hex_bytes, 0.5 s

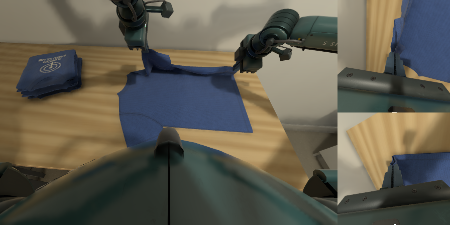R 275 317 451, 4 87 50, -6 50 -86, 2. L -82 233 443, 4 87 49, -7 49 -87, 2. Base. Head 0 54. Camera 379, 0 81 58, 100 0 0

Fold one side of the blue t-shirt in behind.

8068CD80592B7ED80DFDC7FAAD385091E802800FFF800800800800800
